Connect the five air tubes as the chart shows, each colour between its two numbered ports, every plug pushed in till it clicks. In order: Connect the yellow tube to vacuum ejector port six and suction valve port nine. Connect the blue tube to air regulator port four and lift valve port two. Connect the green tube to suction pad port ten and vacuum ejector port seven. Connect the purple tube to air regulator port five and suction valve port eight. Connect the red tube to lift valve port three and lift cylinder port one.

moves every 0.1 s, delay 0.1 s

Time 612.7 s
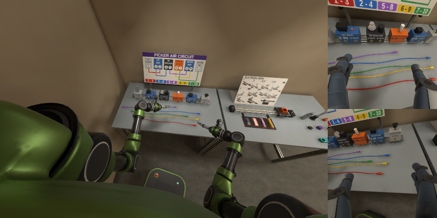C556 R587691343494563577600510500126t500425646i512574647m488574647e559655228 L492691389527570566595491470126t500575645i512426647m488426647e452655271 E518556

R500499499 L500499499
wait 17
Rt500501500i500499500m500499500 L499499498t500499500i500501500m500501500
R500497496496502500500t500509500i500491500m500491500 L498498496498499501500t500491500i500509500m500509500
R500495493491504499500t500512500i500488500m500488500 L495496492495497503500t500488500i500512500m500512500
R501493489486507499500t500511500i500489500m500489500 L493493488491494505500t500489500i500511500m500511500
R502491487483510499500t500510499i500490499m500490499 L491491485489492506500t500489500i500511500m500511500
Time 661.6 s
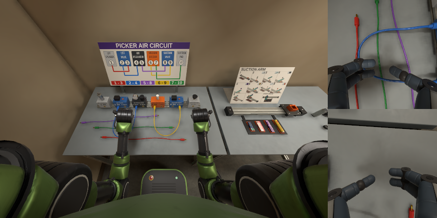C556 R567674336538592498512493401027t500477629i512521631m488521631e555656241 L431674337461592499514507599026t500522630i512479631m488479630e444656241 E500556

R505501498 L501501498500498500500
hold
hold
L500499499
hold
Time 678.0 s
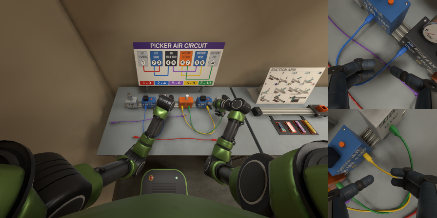C556 R591668357509596528576511436032t500475629i512524630m488524631e564653260 L494668358468593520572511568027t500523629i512479631m488478630e460651267 E500556

R469501495498518494500 L432502493501479501500
R468502497497518494500 L432503494501479501500
R468503500497518495500 L431503496501479501500
R468504504498518495500 L432504498502478501500
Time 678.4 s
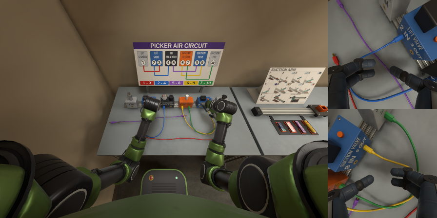C556 R581669355521595522561504421032t500475629i512524630m488524631e559654255 L471669356463592512553510584027t500523629i512479631m488478630e453653262 E500556

R469504508498518495500 L432505500502478501500
R469505513498518494500 L433505502502479501500
R469506517498518494500 L432506505501479501500
R469508523498518495500 L433508509501479501500
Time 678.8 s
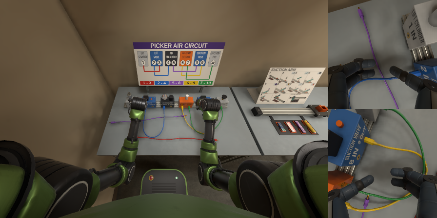C556 R571670358531594513542499409032t500475629i512524630m488524631e556654257 L448670355461592504530508595027t500523629i512479631m488478630e448654260 E500556

R471508527498517495500 L435508512501480501500
R476507527498514496500 L447508512501484501500
R482506522499511497500 L460506510501488501500
R489506514t500496502 L478504506
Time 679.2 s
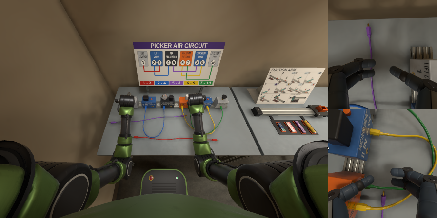C556 R561673366538592503523494403028t500479628i512524630m488524631e552652267 L426673359461592495507508599027t500523629i512479631m488478630e445653264 E500556

Rt500491504
R498508506t500488506
R499508505t500485507
Rt500483508 L500501502500500500500
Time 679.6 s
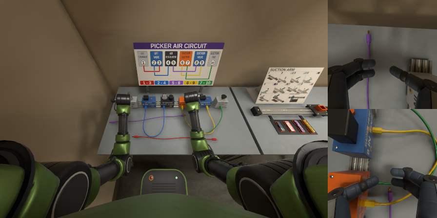C556 R558672370539592504517497402022t500485625i512524630m488524631e551651272 L420674362461592494501507600027t500523629i512479631m488478630e444652268 E500556

Rt500480508 L500501502
Rt500478508
Rt500477508 B498504500
Rt500476508 B490514500
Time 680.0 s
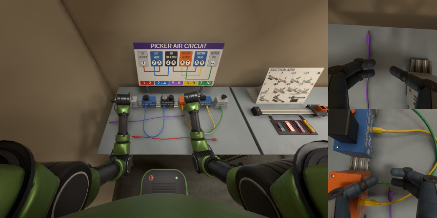C556 R558672370539592504517497402024t500483626i512524630m488524631e551651271 L420674362461592494501507600027t500523629i512479631m488478630e444652268 E500556

Rt500475508 B480527500
Rt500475507 B472536501
B470539501
Rt500490502 B474535500
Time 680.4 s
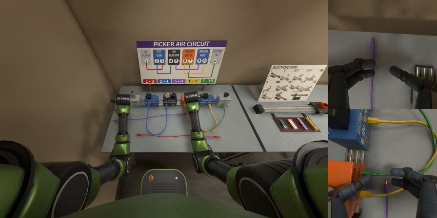C556 R557674370538593504517497402041t500466633i512524630m488524631e549651270 L419674361460592494501507600027t500523629i512479631m488478630e441652266 E500556

Rt500511497 B482525499
Rt500517496
Rt500516496
Rt500509497
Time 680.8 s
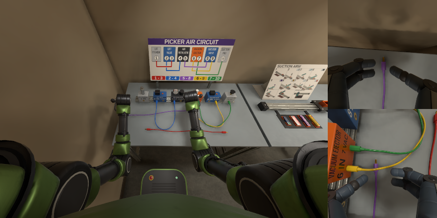C556 R560674371540592501517494402041t500466632i512524630m488524631e554650273 L422674362462592494501507600027t500523629i512479631m488478630e447652267 E500556

hold
R497497497500500499500
R496496496t500501500
hold
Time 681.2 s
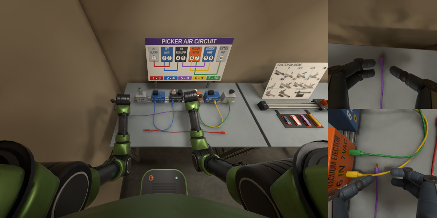C556 R558675369539592500517493402032t500475629i512524630m488524631e550650270 L420674360461592494501507600027t500523629i512479631m488478630e443652264 E500556

hold
hold
hold
hold
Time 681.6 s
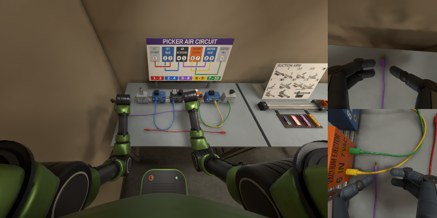C556 R558674370540592500517493402032t500475629i512524630m488524631e551650271 L420674361461592494501507600027t500523629i512479631m488478630e444652265 E500556

hold
L500506498
L500513498
L501522498
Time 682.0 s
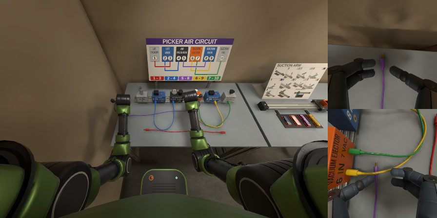C556 R558674370540592500517493402032t500475629i512524630m488524631e551650271 L420675361461592494501507600027t500523629i512479631m488478630e444652265 E500556

L501527497
L501530497
L501531497
L501526498
